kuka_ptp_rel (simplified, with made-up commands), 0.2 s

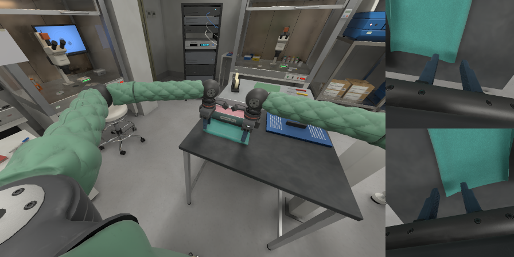R joints 88 28 -91 108 87 -88 -8, 695 23 809, 0 0 -100, 100 -3 0, 40. L joints 83 53 -85 115 86 -92 -30, 701 230 809, 0 0 -100, -100 3 0, 41. Torso joints 503. Base. Camera 139 40 1272, 69 34 -64, 44 -90 0

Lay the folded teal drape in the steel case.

L: PTP_REL {A1 0.04, A2 -0.03, A3 0.03, A4 0.04, A5 0.04, A6 -0.04, A7 0.06}
